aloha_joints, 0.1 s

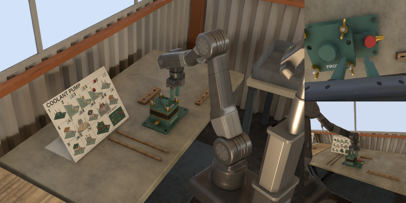R joints 7 32 84 0 64 -23, 537 -123 127, 0 0 -100, 27 -96 0, 40. Torso joints 444. Base. Camera -618 1030 1169, 63 -55 -55, -65 -76 1
[0.120, 0.559, 1.468, 0.001, 1.114, -0.397, 0.36, 0.444, 0.000, 0.000, 0.000]

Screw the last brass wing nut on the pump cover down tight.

[0.114, 0.539, 1.516, 0.001, 1.086, -0.391, 0.36, 0.444, 0.000, 0.000, 0.000]
